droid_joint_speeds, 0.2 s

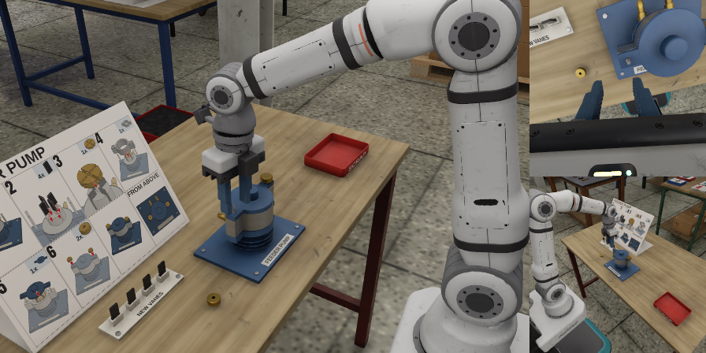R joints -3 8 111 0 61 19, 495 20 167, 0 0 -100, -29 -96 0, 38. Torso joints 414. Camera 113 694 725, 36 -76 -55, -90 -44 0

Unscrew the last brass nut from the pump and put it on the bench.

[0.51, 0.00, -0.08, -0.03, 0.07, 0.96, 0.65, 0.000]
